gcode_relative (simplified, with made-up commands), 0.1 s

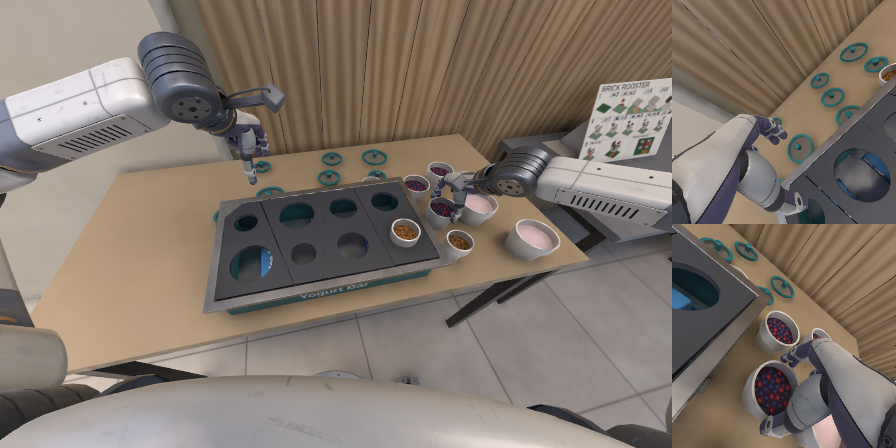R 577 -274 76, 0 0 -100, 97 26 0, 83, tips 15 -2 125, 23 96 127, 6 97 125, -10 40 66, -21 39 60. L 521 200 236, 0 0 -100, -100 -7 0, 80, tips 15 1 124, 23 -94 125, 6 -94 126, -10 -40 66, -21 -40 59. Base. Camera 126 5 535, 62 4 -78, 6 -100 0

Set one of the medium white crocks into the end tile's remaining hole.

T1 G91 G1 X-0.6 Y0.7 Z-2.1 A0.0 B0.0 C0.0 S76.5
T1 M100 (thumb) 0.1 -6.1 -1.0
T1 M100 (middle) 0.0 2.7 0.0
T2 G91 G1 X0.0 Y0.0 Z0.0 A0.0 B0.0 C0.0 S79.3
